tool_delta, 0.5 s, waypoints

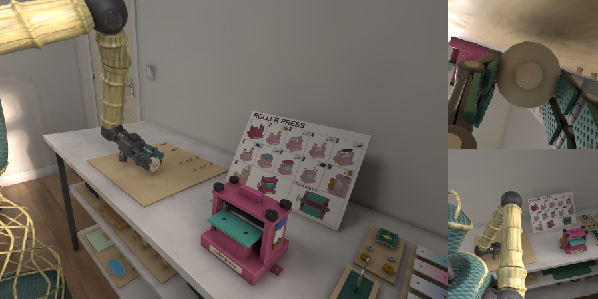R -254 381 852, 83 34 -44, 46 1 89, 53. Base. Camera 442, 2 35 94, 100 -7 0

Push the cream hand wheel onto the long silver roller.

R421463556506500502485 B500500500
